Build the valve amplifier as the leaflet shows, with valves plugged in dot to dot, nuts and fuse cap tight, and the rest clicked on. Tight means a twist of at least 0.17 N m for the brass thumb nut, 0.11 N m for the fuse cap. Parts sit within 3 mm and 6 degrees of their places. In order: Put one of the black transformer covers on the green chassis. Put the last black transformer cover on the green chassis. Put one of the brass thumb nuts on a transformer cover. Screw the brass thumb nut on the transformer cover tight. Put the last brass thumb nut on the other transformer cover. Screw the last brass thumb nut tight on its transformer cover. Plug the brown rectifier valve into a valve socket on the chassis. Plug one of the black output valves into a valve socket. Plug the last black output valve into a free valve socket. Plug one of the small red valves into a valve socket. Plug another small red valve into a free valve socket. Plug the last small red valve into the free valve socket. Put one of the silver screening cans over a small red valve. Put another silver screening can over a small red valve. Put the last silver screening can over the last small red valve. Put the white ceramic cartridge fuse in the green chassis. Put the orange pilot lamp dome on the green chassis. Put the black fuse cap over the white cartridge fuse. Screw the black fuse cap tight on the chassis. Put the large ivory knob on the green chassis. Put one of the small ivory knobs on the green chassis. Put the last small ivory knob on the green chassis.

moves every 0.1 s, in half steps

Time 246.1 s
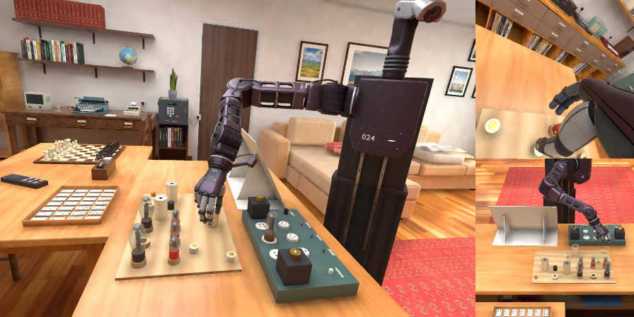C517 R490584393501600500463500407043t512511605i520567606m505567606r492534555l482533550e507510477

R406486470501530501500
R405484472500530503500
R403482473500530503500
R407484475501530501500
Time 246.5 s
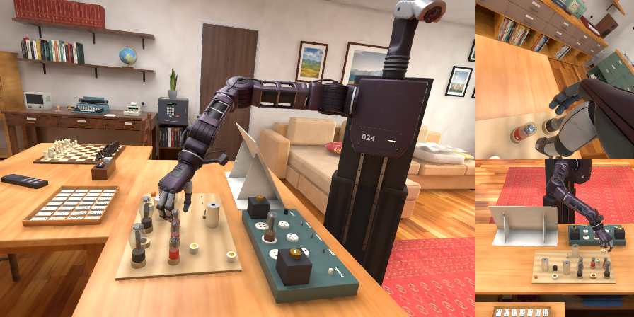C517 R469581387501600500444500417043t512511605i520567606m505567606r492534555l482533550e506509467

R417488476501528501500
R427492478501526501500
R448498486501518501500
R466502491500512503500
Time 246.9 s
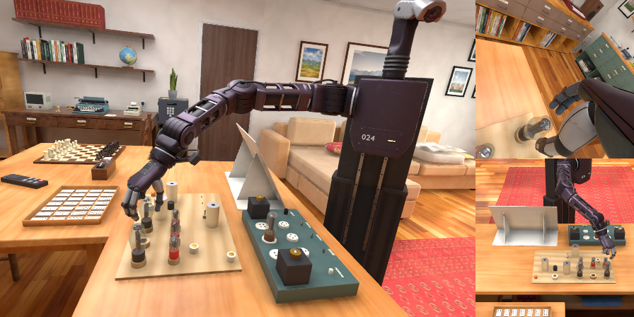C517 R453579382501600500432501426043t512511605i520567606m505567606r492534555l482533550e508512454

R483504497
R493504501
R504502504501500501500
hold
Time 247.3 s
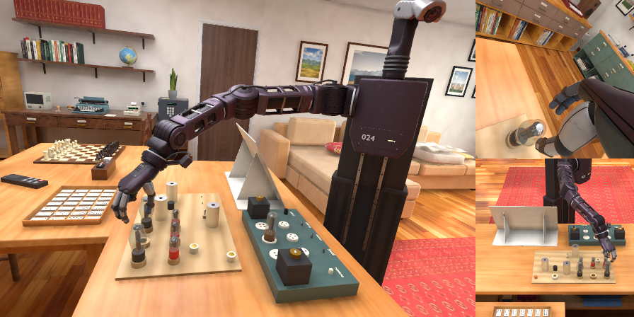C517 R449581381501600500431501427043t512511605i520567606m505567606r492534555l482533550e510515448

hold
hold
R514494506
R514496506
R517506506500492503500
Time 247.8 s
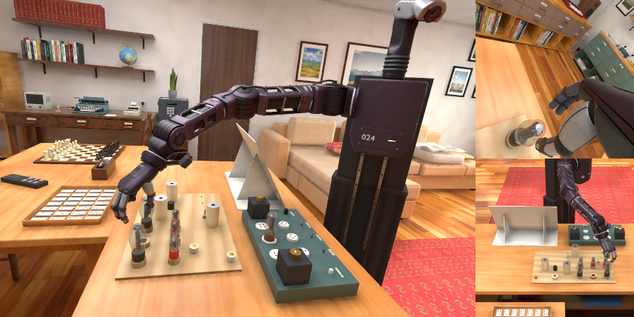C517 R449581381501600501431501427043t512511605i520567606m505567606r492534555l482533550e510516448

R518516508500484503500
R518522508499486501500
R518524508
R518522508
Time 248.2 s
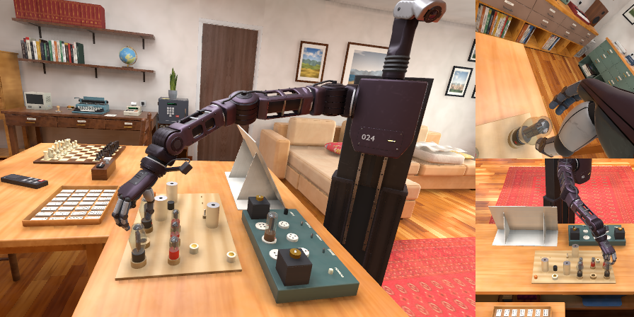C517 R449586381500600500438500422043t512511605i520567606m505567606r492534555l482533550e510520447

R518520508t500505500i500495500m500494500
R518514508
R521510508t500505500i500495500m500494500
R521502508t500504500i500494500m500494500
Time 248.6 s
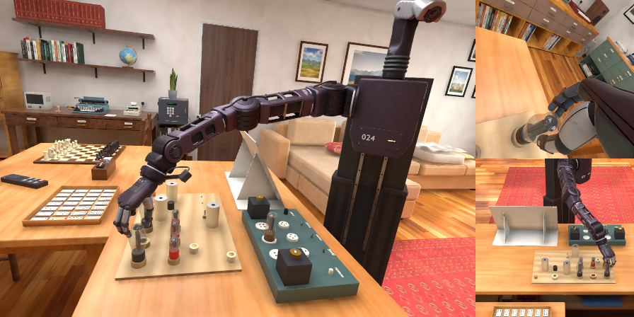C517 R449590381500600500438500422033t512516605i520562606m505561606r492534555l482533550e512524445

Rt500504500i500494500m500494500
Rt500499500i500494500m500494500
Rt500501500i500499500m500498499
Rt501509498i500497499m500496498
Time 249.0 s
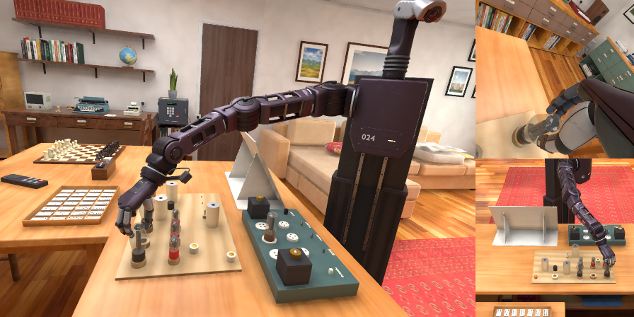C517 R449591381500600500437500422029t512515605i520557606m505556606r492534555l482533550e512524444

Rt502518496i499495498m500494497r500500498l500500498
Rt502521495i499492498m500492497
Rt501519495m500491496r500500497l501500498
R520492509i499491497m500490496l501500498
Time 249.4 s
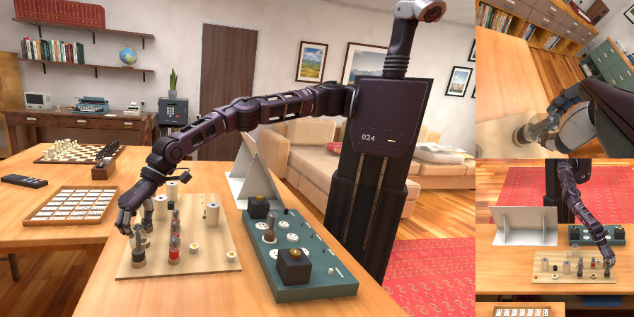C517 R449591381500600500437500422027t513518604i520557605m505557606r492534553l482533548e512524444

Rm500489496r500500498
Rr500500498l500500498
hold
R520490509i499491498r500500498l500500498
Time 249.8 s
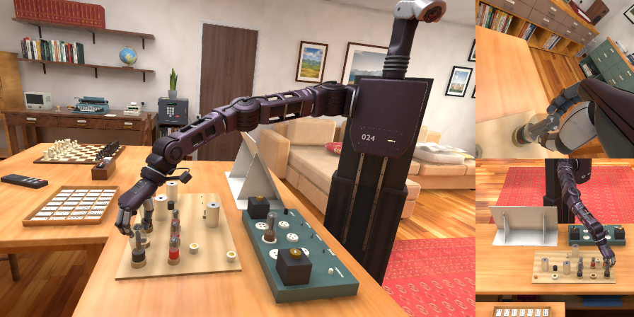C517 R449591381500600500437500422026t512518604i520557605m505557606r492534550l482533546e512524444

R520484509
R520476509
R518468508r499501498l500501499
R518460508
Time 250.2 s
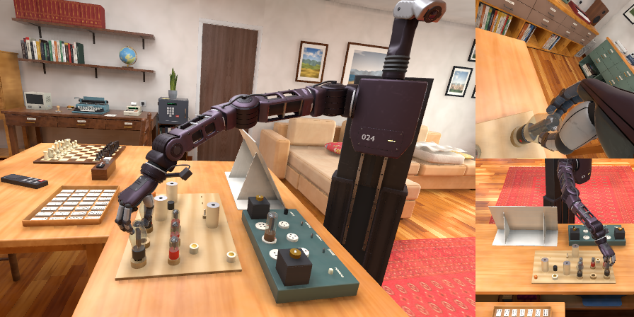C517 R449588381500600500437500422026t512518604i520557605m505557606r492534549l482533544e511522446

R517436506
R517416506
R517434506
hold
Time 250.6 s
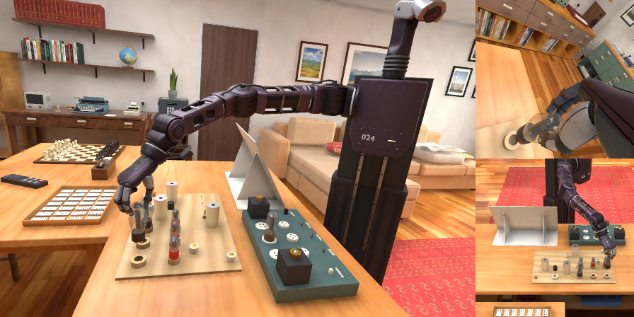C517 R449576381500600500437500422026t512518604i520557605m505557606r491534548l482534544e509514451

hold
hold
hold
R515494508
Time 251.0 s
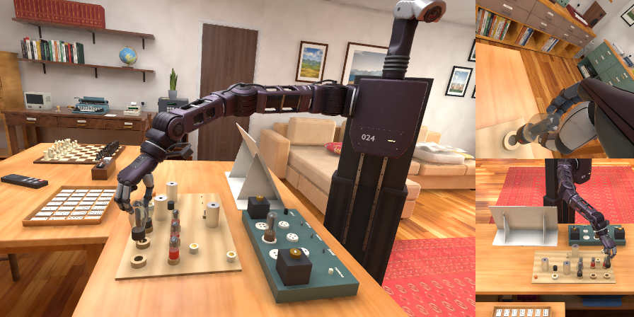C517 R449576381500600500437500422026t512518604i520557605m505557606r491534548l482534544e509514451

R515492508
R514492506
hold
Rt503518495r500501499l500501499
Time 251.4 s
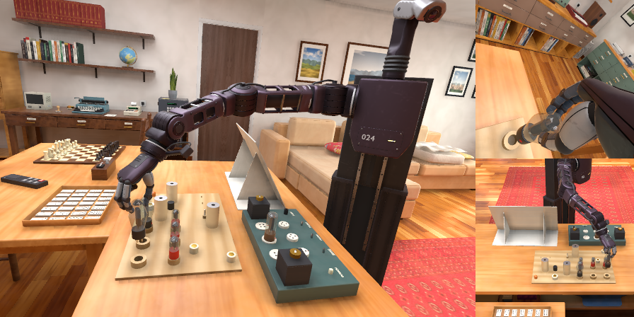C517 R449575381500600500437500422026t512518604i520557605m505557606r491534548l482534544e509514451

hold
hold
R515490508e506504475
R514478506e509492475
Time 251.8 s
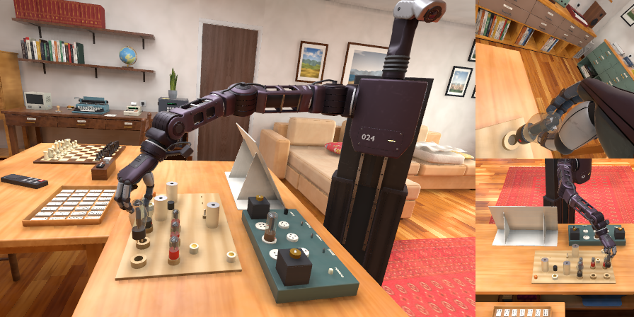C517 R449575381500600500437500422026t513518604i520557605m505557606r491535547l482535543e509514451

R515458505e508478476
R517446506e506468478
R515438508e506460478
R514442506e509466478
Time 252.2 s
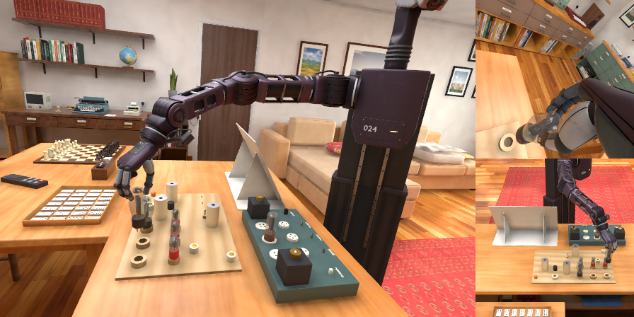C517 R449566381500600500437500422026t514518604i520557605m505557606r491535547l482535543e509504451

R514446506e506470475
R515460508e508478476
R514474506t501518495r500501500e511490473
Re511508473
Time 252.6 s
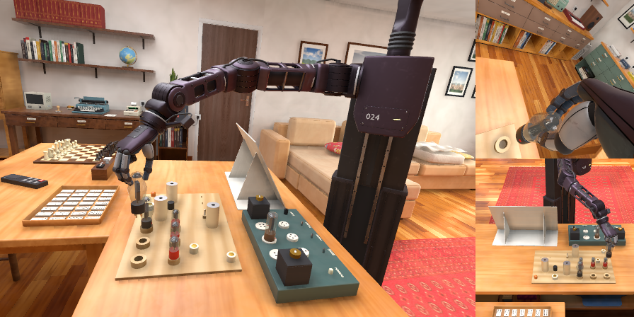C517 R449558381500600500437500422026t514518604i520557605m505557606r491535547l482535543e509496451

hold
hold
hold
R517494506
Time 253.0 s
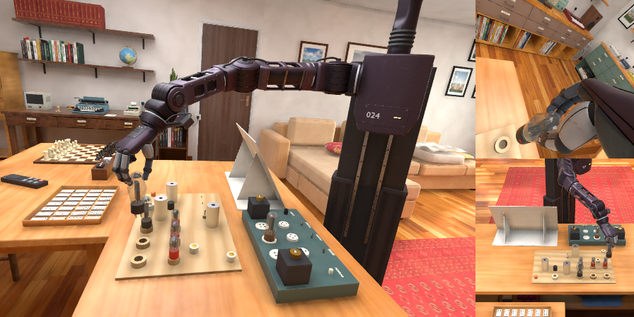C517 R449558381500600500437500422026t513518604i520557605m505557606r492536547l482535543e509496450

B498498500
B490491500
B478481501
B468472501
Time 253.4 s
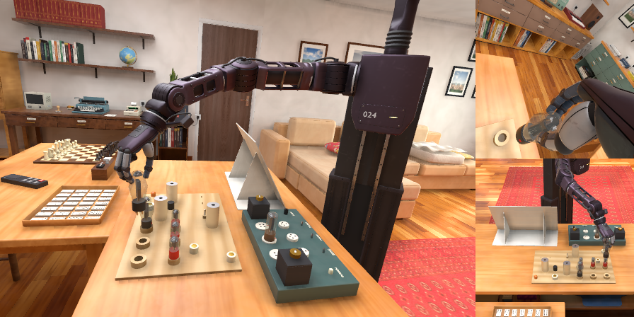C517 R448559387500600500438500422026t513518604i520557605m505557606r492536547l482535543e507496456

B465468501
B468471501
B478480501
Rt500518496
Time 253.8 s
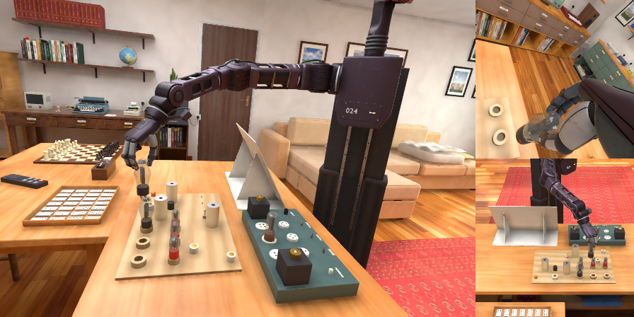C517 R443558404500600499438499422026t513518604i520557605m505557606r492536547l482535543e503496472

hold
hold
hold
hold
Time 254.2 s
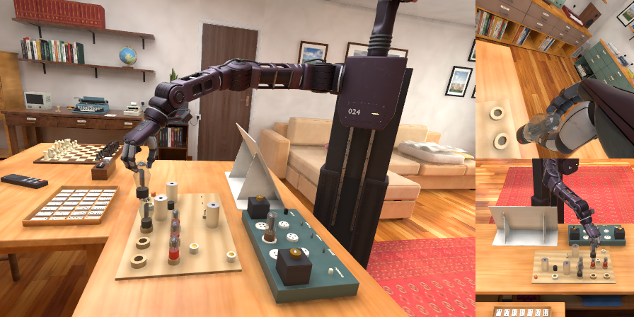C517 R444558402500600500438500422026t512518604i520557605m505557606r492536547l482535543e503496472

hold
R515494508
hold
Rt502519495i499492498
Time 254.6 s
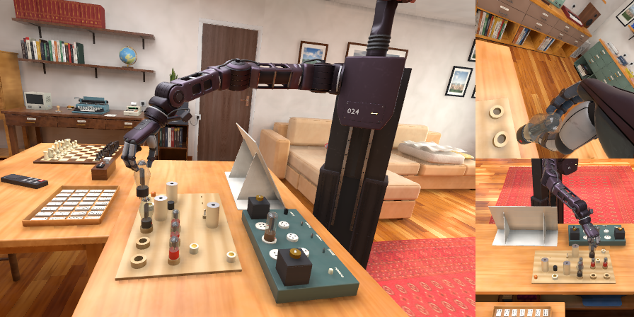C517 R444558403500600500438500422026t512518604i520557605m505557606r492536547l482535543e503496472

hold
hold
R541500503
R568506496501504501500
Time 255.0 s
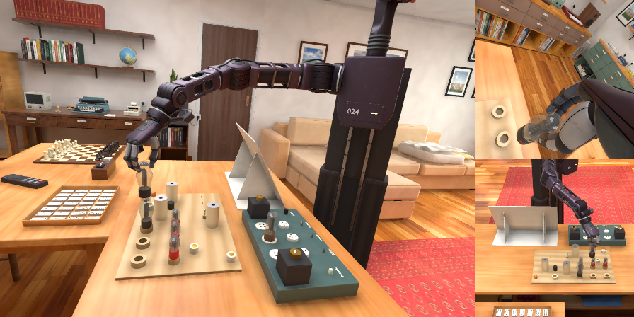C517 R447559402500600500438500422026t512518604i520557605m505557606r492536547l482535543e503495474

R596514491501510501500
R613518489500516500500
R623522488500518500500
R622524487500518500500
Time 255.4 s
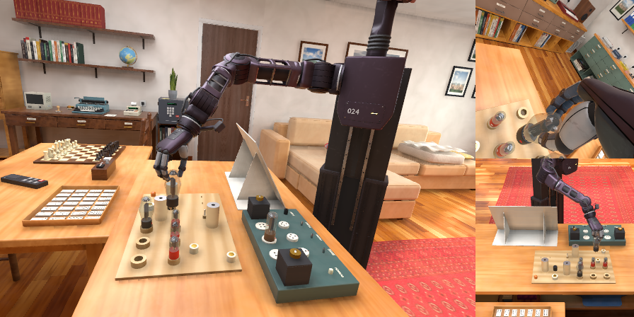C517 R465562400499600500431499428026t512518604i520557605m505557606r492536547l482535543e502491478

R621524485500520500500t503519495e505508470
R622524484501520499500e508506459
R622524484501518499500e510510452
R622524484501518499500e511514445
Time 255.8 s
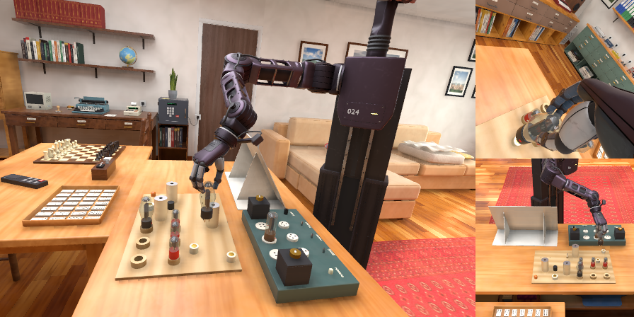C517 R491567396499600500421499438026t513518604i520557605m505557606r492536547l482535543e503491473

R619524484501518499500
R618524485500518500500
R621524485500518500500
R619522484500518500500e533520427
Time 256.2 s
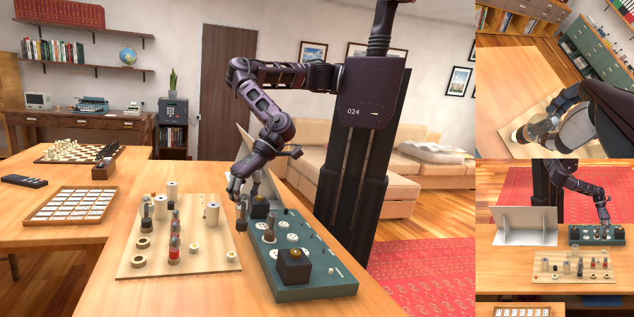C517 R511571393499600499415498448026t513518604i520557605m505557606r492536547l482535543e507496460

R612524485501518499500e542502419
R598524487501516499500e549486418
R577522491500512500500e546484432
R557516493500508500500e535488453
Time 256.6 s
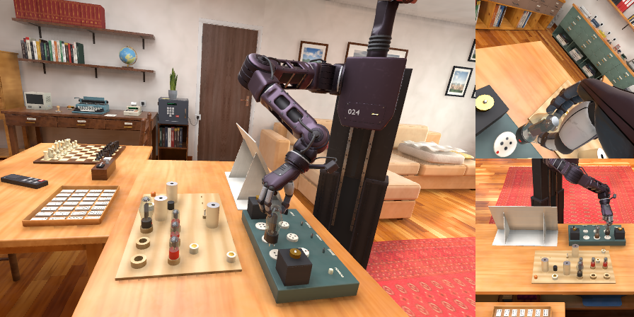C517 R532576389499600500409499458026t513518604i520557605m505557606r492536547l482535543e517494443

R538514497
R526508498501502499500
R514506500
R508502500
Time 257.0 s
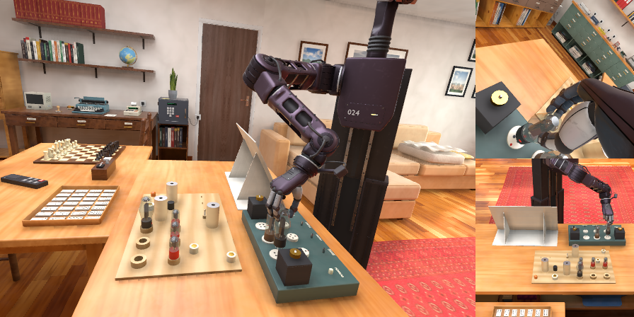C517 R536578389499600500409500459026t513518604i520557605m505557606r492536547l482535543e521495438

hold
hold
hold
R500506500500500503500
R499512499
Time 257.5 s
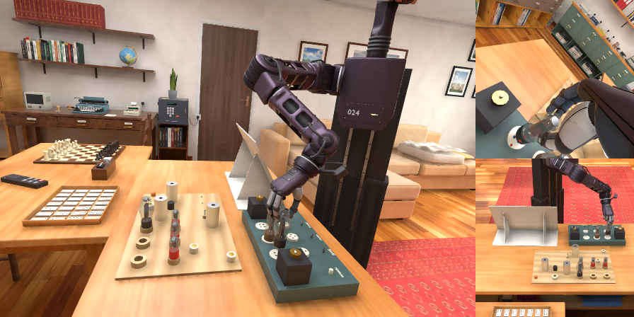C517 R535578389498600500409499459026t513518604i520557605m505557606r492536547l482535543e522495438

R500516500501498501500
R504514502
R504512502
R504512502
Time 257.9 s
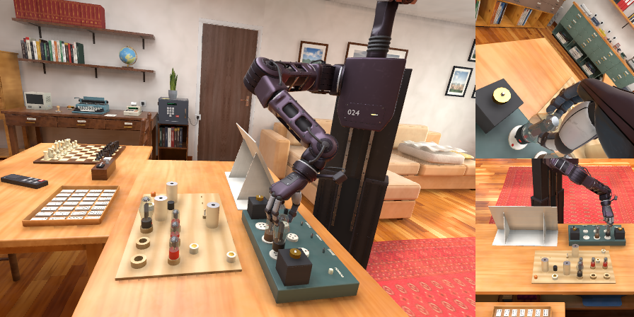C517 R535581388498600501409499458026t513518604i520557605m505557606r492536547l482535543e522497438

R503512503
R503512503
R504508502
R504506502
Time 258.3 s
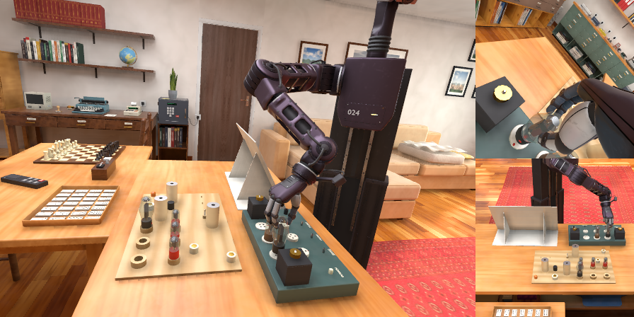C517 R535582389498600501409499458026t513518604i520557605m506557606r492536547l482535543e522498438

hold
hold
R504510502t504527491i498487496m499486494
R504516502t504532488i498485495m499484493
R504520502i498484495m499483493
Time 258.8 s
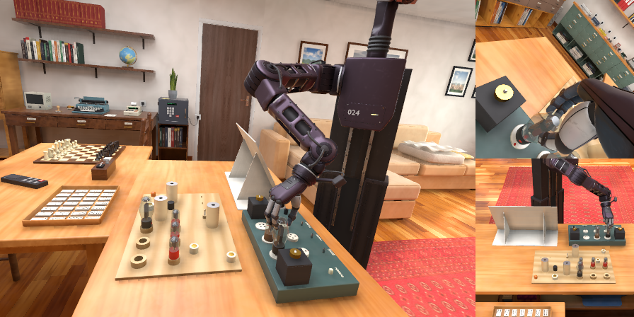C517 R535583388498600500409499458026t513519604i520557605m505557606r492536547l482535543e523499437

R503522503
R503526503
R504528504e501514501
R503524503
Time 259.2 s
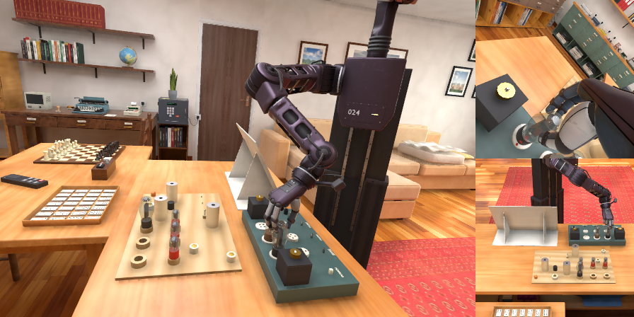C517 R535585388498600500409498458025t512519604i521556605m504557606r492536547l482535543e523500437

hold
hold
R503506503
R503494503
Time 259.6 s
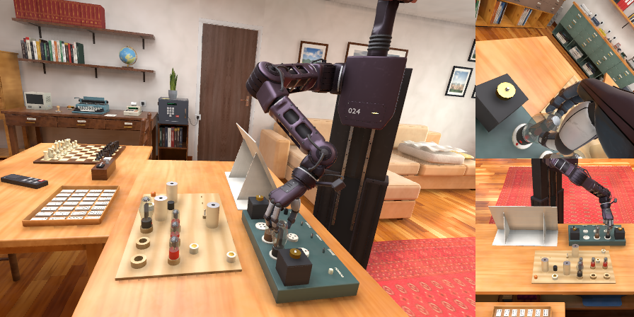C517 R535585388498600500409499458025t512519604i521556605m504557606r492536547l482535543e523500437

R503492503
R503494503
hold
hold
R504498502t501517496i498492498m500492497
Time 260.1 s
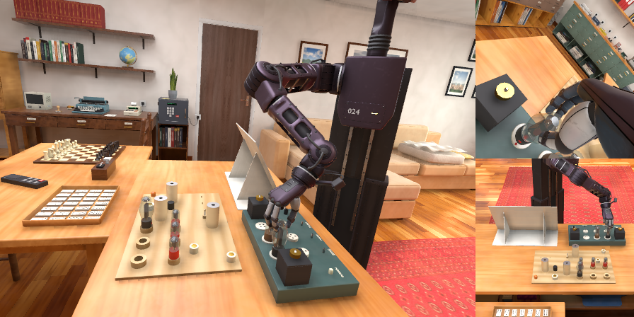C517 R535584388498600501409499458025t512518604i521556606m505556606r492536547l482535543e523499437

Rt500499500i500499500m500499500
Rt500498500i500502500m500502500
Rt500496500i500504500m500504500
Rt500492499i500511499m500511499r500500501l500500501
Rt500494500i499509500r500497503l501498502
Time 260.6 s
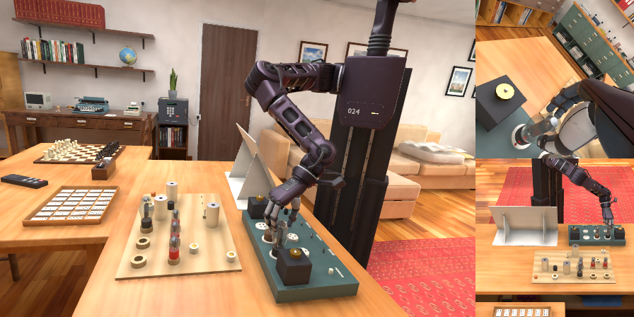C517 R535584388498600501409499458036t512513604i521562606m505562606r492536547l482535543e523499437

Rt500497500m500506500r500498505l500498504
Rt500501500m501501500r500499503l500499503
Rr500500502
Rr500500502l500500503
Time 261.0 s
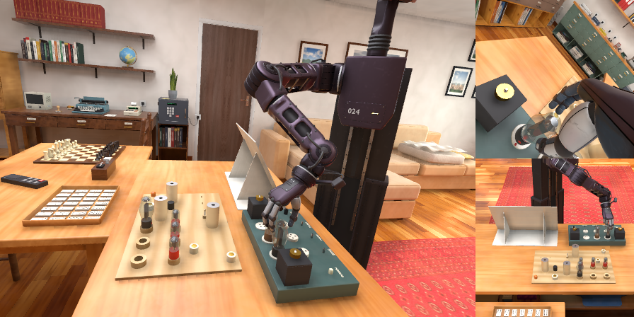C517 R535584388498600501409499458044t512511604i520567606m505567605r492534552l482533547e523499437

hold
R503504503r500500502
Rr500500502l501500501
hold
